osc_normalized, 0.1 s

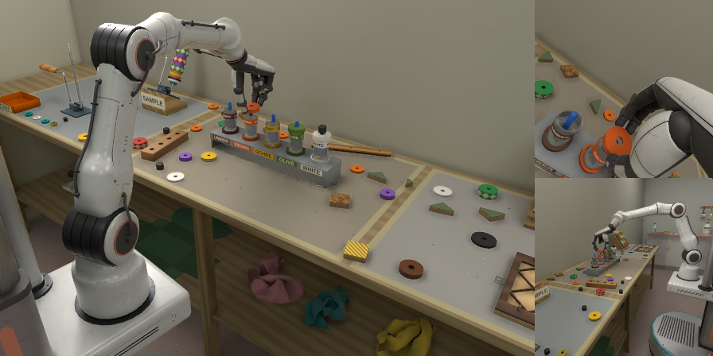R 731 248 985, 9 1 -100, 98 16 9, 46, tips 23 32 177, 33 100 178, 9 99 178, -14 61 79, -31 59 72. Base. Camera -250 -747 1518, 63 59 -50, 69 -73 1

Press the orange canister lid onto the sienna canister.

[-0.005, 0.000, -0.023, 0.003, -0.010, 0.000, 0.54, 0.000, 0.000, 0.000, 0.000, 0.000, 0.000, 0.000, 0.000, 0.000, 0.000, 0.000, 0.000, 0.000, 0.000, 0.000, 0.000, 0.000, 0.000]
